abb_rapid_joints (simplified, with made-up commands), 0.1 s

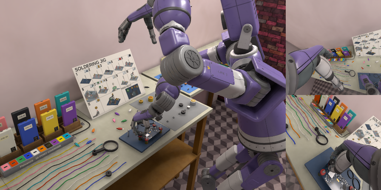R joints 82 13 -92 101 23 -92 98, 458 52 54, 0 1 -100, 99 -15 0, 21, tips 15 28 124, 24 64 126, 6 64 125, -10 43 56. L joints 137 34 -63 98 -97 111 -120, 464 111 541, 0 0 -100, -100 0 0, 96, tips 15 12 123, 21 -106 124, 4 -106 125, -13 -107 122. Torso joints 466. Base. Camera 281 1041 877, 14 -84 -52, -98 -19 3
T_ROB_R: MoveAbsJ [81.9,13.2,-91.7,101.0,22.9,-92.1,97.7], v10, fine, tool0;
T_ROB_R: g_MoveTo 21.4;
T_ROB_R: Set_thumb [15.0,27.7,124.4];
T_ROB_R: Set_index [23.7,64.4,125.5];
T_ROB_R: Set_middle [6.1,63.7,124.8];
T_ROB_R: Set_ring [-10.0,42.9,56.1];
T_ROB_L: MoveAbsJ [137.3,34.3,-63.4,98.3,-97.0,110.8,-119.5], v10, fine, tool0;
T_ROB_L: g_MoveTo 96.0;
T_ROB_L: Set_thumb [15.1,12.0,123.1];
T_ROB_L: Set_index [21.1,-105.7,124.2];
T_ROB_L: Set_middle [4.0,-106.2,125.3];
T_ROB_L: Set_ring [-12.5,-106.9,121.5];
Set_torso [465.9];
Set_base [0.0,0.0,0.0];

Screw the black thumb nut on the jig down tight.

T_ROB_R: MoveAbsJ [86.8,21.2,-95.8,105.3,27.4,-71.2,77.1], v400, fine, tool0;
T_ROB_R: g_MoveTo 28.5;
T_ROB_R: Set_thumb [15.0,22.7,124.4];
T_ROB_R: Set_index [23.7,70.4,125.5];
T_ROB_R: Set_middle [6.1,69.7,124.8];
T_ROB_R: Set_ring [-10.0,41.9,58.1];
T_ROB_L: MoveAbsJ [137.6,34.3,-63.4,98.1,-96.9,110.9,-119.6], v20, fine, tool0;
Set_torso [464.8];
